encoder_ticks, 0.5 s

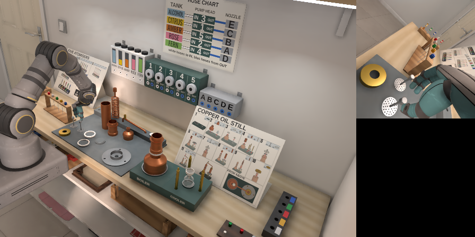R joints -12 41 6 102 59 34 -113, 461 227 853, 0 0 -100, 18 98 0, 29, tips 13 18 105, 20 60 105, 5 60 106. Torso joints 572. Base. Camera -276 -867 1590, 73 48 -49, 59 -81 9
1914,2517,2119,3204,2716,2436,760,29,13,18,105,20,60,105,5,60,106,572,0,0,2048

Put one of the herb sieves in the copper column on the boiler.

1925,2548,2131,3195,2731,2420,730,29,13,18,105,20,61,106,5,61,106,572,0,0,2048
